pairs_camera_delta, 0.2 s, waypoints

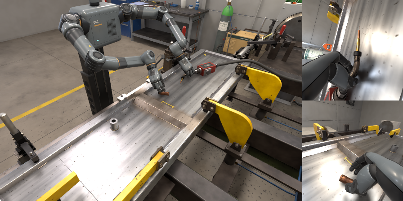R 77 -84 1130, 49 72 48, -14 62 -78, 35, tips 17 21 124, 26 72 125, 6 72 125, -13 40 66. L 277 -193 1315, 38 53 76, -45 -61 65, 2, tips 17 -35 123, 24 -52 124, 6 -56 125, -14 -58 120. Camera 787, 1 -78 -63

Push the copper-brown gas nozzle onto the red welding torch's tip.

R: position x=-2 y=+9 z=+7 rotation rx=-3.7 ry=-0.3 rz=+4.7 grip=+1 thumb thumb_x=+0 thumb_y=+0 thumb_z=+0 index index_x=+0 index_y=+0 index_z=+0 middle middle_x=+0 middle_y=+0 middle_z=+0 ring ring_x=+0 ring_y=+0 ring_z=+0 | L: position x=+0 y=-1 z=-1 rotation rx=-0.1 ry=-0.5 rz=-0.6 grip=-2 thumb thumb_x=+1 thumb_y=-16 thumb_z=-6 index index_x=+0 index_y=+2 index_z=-1 middle middle_x=+0 middle_y=+12 middle_z=-6 ring ring_x=+1 ring_y=+6 ring_z=-2
